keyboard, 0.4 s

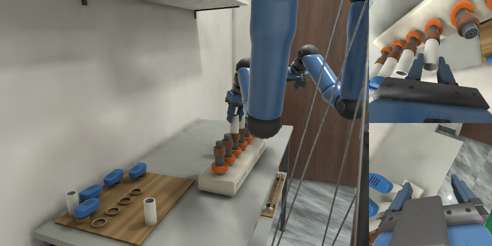R 476 229 1398, -14 71 69, 98 0 19, 94. L 191 310 1167, -15 93 34, -92 0 -40, 34. Base. Camera 542, -1 27 96, 100 5 0

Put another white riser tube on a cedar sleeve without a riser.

L> f5 z12
